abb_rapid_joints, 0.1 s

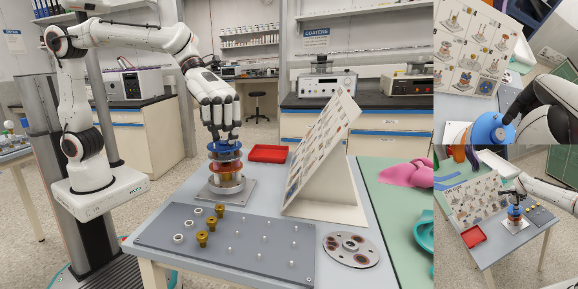R joints -22 1 99 -40 58 28, 619 174 165, 0 1 -100, 98 -18 -1, 21, tips 21 37 177, 21 98 178, 9 61 100, -14 58 89, -31 56 80. Torso joints 378. Base. Camera 1050 -327 373, -64 70 -33, 75 65 -7
MoveAbsJ [-22.3,1.4,99.1,-40.1,58.2,28.1], vmax, fine, tool0;
g_MoveTo 21.2;
Set_thumb [20.9,37.2,176.6];
Set_index [21.1,97.9,178.3];
Set_middle [8.8,61.4,99.6];
Set_ring [-14.3,58.0,88.5];
Set_little [-30.7,56.3,80.2];
Set_torso [378.4];
Set_base [0.0,0.0,0.0];

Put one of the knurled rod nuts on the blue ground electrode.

MoveAbsJ [-22.3,1.3,97.6,-40.1,60.1,26.7], vmax, fine, tool0;
g_MoveTo 20.7;
Set_thumb [21.1,36.5,176.6];
Set_index [20.6,96.6,178.4];
Set_middle [9.3,61.2,102.2];
Set_ring [-14.3,58.0,91.5];
Set_little [-30.7,56.3,82.2];
Set_base [0.1,-0.1,0.0];
